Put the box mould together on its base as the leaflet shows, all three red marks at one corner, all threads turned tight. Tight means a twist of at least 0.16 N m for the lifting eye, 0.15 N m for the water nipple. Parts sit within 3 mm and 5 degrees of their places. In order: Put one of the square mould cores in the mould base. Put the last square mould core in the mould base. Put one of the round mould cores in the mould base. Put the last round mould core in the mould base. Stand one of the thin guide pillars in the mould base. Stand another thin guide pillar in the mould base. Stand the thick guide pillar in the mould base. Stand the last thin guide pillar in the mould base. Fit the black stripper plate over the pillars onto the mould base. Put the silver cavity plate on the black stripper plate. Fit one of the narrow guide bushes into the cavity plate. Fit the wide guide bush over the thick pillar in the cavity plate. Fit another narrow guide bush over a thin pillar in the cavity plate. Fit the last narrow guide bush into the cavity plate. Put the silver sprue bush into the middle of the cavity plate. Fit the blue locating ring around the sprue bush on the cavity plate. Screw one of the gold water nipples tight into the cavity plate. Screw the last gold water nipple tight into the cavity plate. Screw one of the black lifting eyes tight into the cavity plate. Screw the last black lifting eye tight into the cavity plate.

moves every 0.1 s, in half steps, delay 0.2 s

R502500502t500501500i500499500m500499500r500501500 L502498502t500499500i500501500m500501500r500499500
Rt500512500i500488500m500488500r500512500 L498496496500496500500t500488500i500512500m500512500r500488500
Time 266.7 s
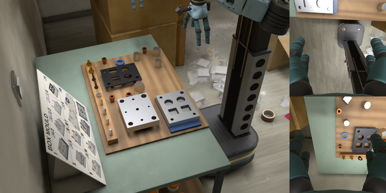C543 R480681606500600500533500406112t519434631i519566631m481566631r481434631e507637677 L545681533500600500466500594112t519566631i519434631m481434631r481566631e603638484

L493490487500492500500
R502498502t500511500i500489500m500489500r500511500 L479478464500480500500t500489500i500511500m500511500r500489500
Rt500510499i500490499m500490499r500510499 L465462439500466500500t500489500i500511500m500511500r500489500
Rt500511500i500490500m500490500r500510500 L454450419500456500500t500489500i500511500m500511500r500489500
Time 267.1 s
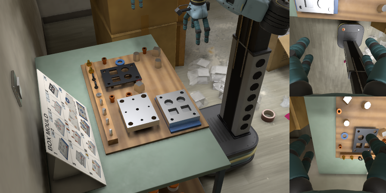C543 R480681606500600500533500406093t519446631i519555632m481555632r481445632e507637677 L543680531500600500463500593093t519554631i519445631m481445631r481555631e603638484

Rt500511500i500489500m500489500r500511500 L449444412498450500500t500489500i500511500m500511500r500489500
Rt500512500i500489500m500489500r500511500 L454450419498454500500t500489500i500511500m500511500r500489500
Rt500512500i500489500m500489500r500511500 L465462439498464500500t500489500i500511500m500511500r500489500
Rt500510500i500489500m500489500r500511500 L479476464498478500500t500489500i500511500m500511500r500489500
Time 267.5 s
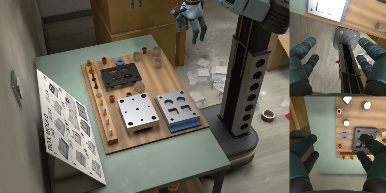C543 R480681606500600500533500406068t519459631i519543631m481543631r481457631e507637677 L536672517500600501441500580069t519542631i519457631m481457631r481544631e602637485

Rt500505500i500496500m500496500r500504500 L491486483498488500500t500488500i500511500m500511500r500489500
Rt500503500i500495500m500495500r500505500 Lt500488500i500512500m500512500r500488500
Rt500503499i500496499m500496499r500504499 Lt500488500i500512500m500512500r500488500
Rt500509498i500487498m500487498r500513498 Lt500494500i500512500m500512500r500488500
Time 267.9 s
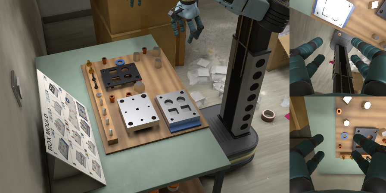C543 R480681606500600500533500406051t519468631i519535631m481535631r481465631e507637677 L533669512501600501433500574042t519528632i519469632m481469632r481531632e601636485

Rt500503499i500495499m500495499r500505499 Lt500495499i500506499m500506499r500494499
Rt500498500i500501500m500501500r500499500 Lr500498499
Rt500495501i500504501m500504501r500496501 Lt500493499i500507498m500507498r500493498
R504498504 Lt500499500i500502500m500502500r500499500
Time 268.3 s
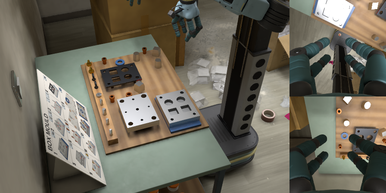C543 R480681606500600500533500406039t519472630i519528630m481528630r481472630e507637677 L533669512500600500433500574025t519520631i519479631m481479631r481522631e601636485

L504498504t500496499i500509498m500509498r500491498
Lt500503501i500499501m500499501r500500501
hold
hold
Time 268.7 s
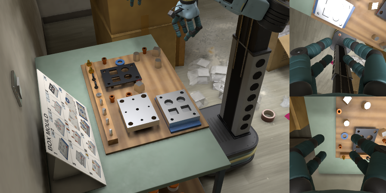C543 R480681606500600500533500406046t519469631i519531631m481531631r481469631e507637678 L533669512500600500433500574016t519516630i519484630m481484630r481516630e601636485

Lt500501500
B500502500
B500507500
B500515499
B499522499
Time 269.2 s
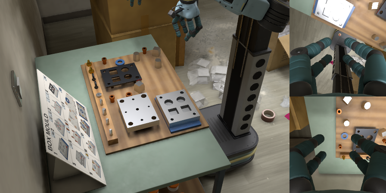C543 R480681606500600500533500406046t519469631i519531631m481531631r481469631e507637676 L533669512500600500433500574022t519519631i519481631m481481631r481518631e601636484

B499529499
B499536499
B499543498
B499548498
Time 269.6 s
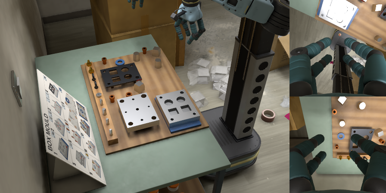C543 R484681597500600500533500406046t519469631i519531631m481531631r481469631e511637666 L536669503501600500433500574022t519519631i519481631m481481631r481518631e605636473

B499553498
B499557498
B499560497
B499563497
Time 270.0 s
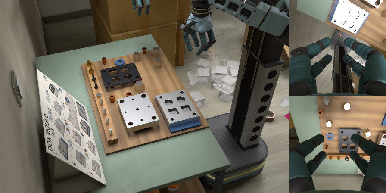C543 R491681578500600500532500405046t519469631i519531631m481531631r481469631e520637646 L543669484501600500433500574022t519519631i519481631m481481631r481518631e612636453

B499565497
B499565497
B499565498
B499564498
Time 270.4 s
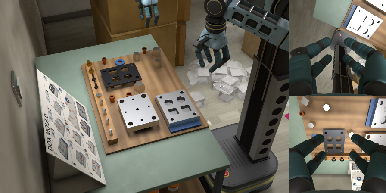C543 R500681554500600500532500405046t519469631i519531631m481531631r481469631e529637622 L551669459500600500434500575022t519519631i519481631m481481631r481518631e620636427

B499562497
B499560497
B499556498
B499552498
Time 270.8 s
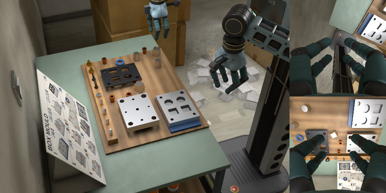C543 R509681529500600500531500405046t519469631i519531631m481531631r481469631e538637597 L559669434500600500435500576022t519519631i519481631m481481631r481518631e628636402

B499546498
B499541498
B499535499
B499528499
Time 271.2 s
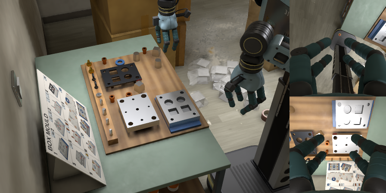C543 R516680510500600500530500405046t519469631i519531631m481531631r481469631e545637579 L566669414500600500435500576022t519519631i519481631m481481631r481518631e633636383

B499520499
B500513499
hold
hold
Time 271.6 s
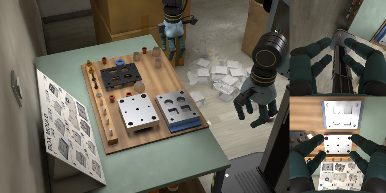C543 R520680500500600500530500405046t519469631i519531631m481531631r481469631e549637571 L569669404500600500435500576022t519519631i519481631m481481631r481518631e636636375

hold
hold
hold
hold
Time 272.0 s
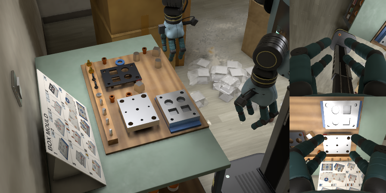C543 R520681500500600500530500405046t519469631i519531631m481531631r481469631e549637570 L569669404501600500435500576022t519519631i519481631m481481631r481518631e636636374

hold
hold
hold
hold
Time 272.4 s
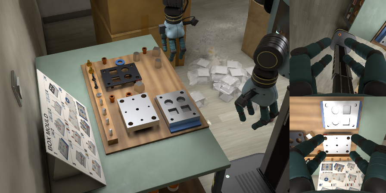C543 R520680500500600500530500405046t519469631i519531631m481531631r481469631e549637570 L569669404500600500435500576022t519519631i519481631m481481631r481518631e636636374

R502506502e500508498 L502506502e496506500
R502518502e500520498 L502518502e496520500
R502536502e500536498 L502536502e498536500
R502552502e500550498 L502552502e498550500
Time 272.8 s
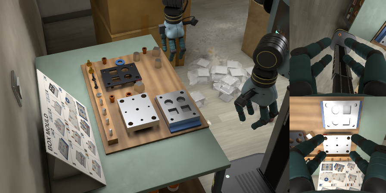C543 R520681500500600500530500405046t519469631i519531631m481531631r481469631e549638570 L569669404500600500435500576022t519519631i519481631m481481631r481518631e636637374

R502566502e498560498 L502564502e500558500
R502564502e498562498 L502564502e500560500
R502562502e498560498 L502562502e498560500
R502554502e500556498 L502554502e498554500
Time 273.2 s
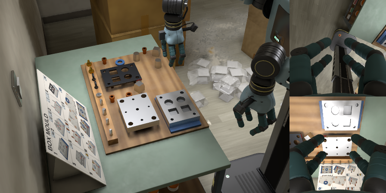C543 R520690500500600500530500405046t519469631i519531631m481531631r481469631e549647570 L569678404501600500435500576022t519519631i519481631m481481631r481518631e636645374

R502554502e500556498 L502554502e498554500
R502552502e500556498 L502550502e496554500
R502552502e500554498 L502552502e496554500
R502550502e500552498 L502548502e496552500
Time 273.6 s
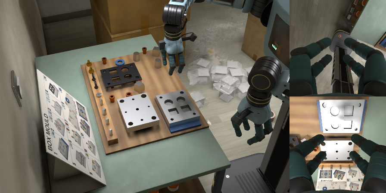C543 R520699500500600500530500405046t519469631i519531631m481531631r481469631e549656570 L569688404500600500435500576022t519519631i519481631m481481631r481518631e636654374

R502550502e500552498 L502550502e498550500
R502544502e500550496 L502544502e496550502
R502534502e500544496 L502534502e494544502
R502520502 L502520502
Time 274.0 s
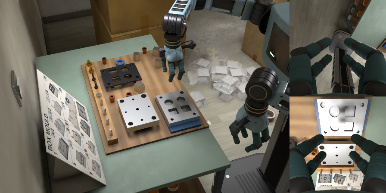C543 R520708500500600500530500405046t519469631i519531631m481531631r481469631e549664570 L569696404500600500435500576022t519519631i519481631m481481631r481518631e636663374

hold
hold
hold
R494512549498488502500
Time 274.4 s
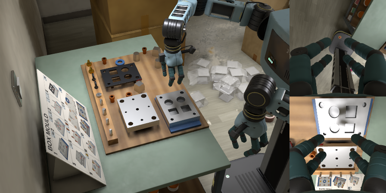C543 R520711500500600500530500405046t519469631i519531631m481531631r481469631e549667570 L569699404500600500435500576022t519519631i519481631m481481631r481518631e636666374

R485524595498474506500
R480536636497464508500
R480538652497460508500
R480540656497460508500
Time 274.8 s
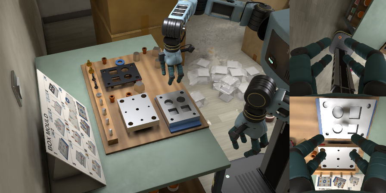C543 R518713508498600499537500407046t519469631i519531631m481531631r481469631e552670580 L569700403500600500435500576022t519519631i519481631m481481631r481518631e636666374

R480540654496458506500
R480540652496458506500
R480540652496458506500
R480540652495460508500
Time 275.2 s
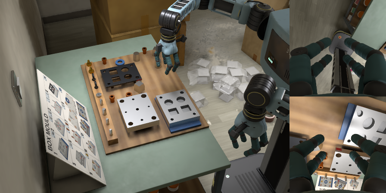C543 R514720533494600495558500418046t519469631i519531631m481531631r481469631e563675599 L569699404500600500435500576022t519519631i519481631m481481631r481518631e636666374

R480540654494460506500
R480538654494460506500
R480538654494460506500
R480538654494458506500
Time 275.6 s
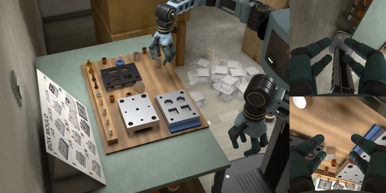C543 R511726557493599490575499434046t519469631i519531631m481531631r481469631e577678611 L569699404500600500435500576022t519519631i519481631m481481631r481518631e636666374

R480540654494460506500
R481544644494462506500
R484546630494466506500
R488542603496472504500
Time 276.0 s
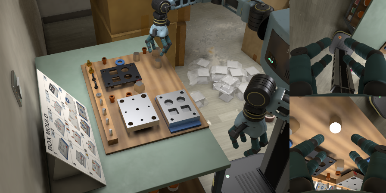C543 R507733582493598484588499453046t519469631i519531631m481531631r481469631e584679615 L569699404500600500435500576022t519519631i519481631m481481631r481518631e636666374

R492534575498480502500
R495520542500488502500
hold
hold
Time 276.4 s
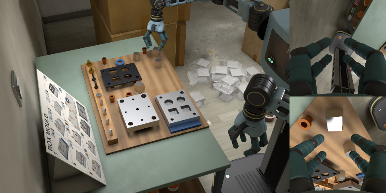C543 R505740598494598480594499466046t519469631i519531631m481531631r481469631e584679615 L569699404500600500435500576022t519519631i519481631m481481631r481518631e636666374

hold
hold
hold
hold
R502498498
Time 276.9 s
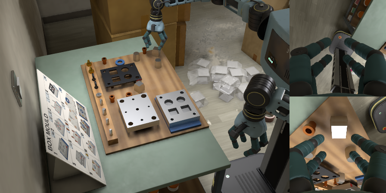C543 R504740600493598481595500468046t519469631i519531631m481531631r481469631e584679615 L569699404500600500435500576022t519519631i519481631m481481631r481518631e636666374

R502498496
hold
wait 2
R504512498
R506526498
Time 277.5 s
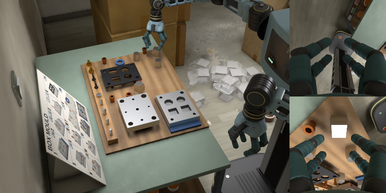C543 R504740599493598481595500468046t519469631i519531631m481531631r481469631e584679615 L569699404500600500435500576022t519519631i519481631m481481631r481518631e636666374

R508540497
R506544498498502500500
R504540500
R504532500
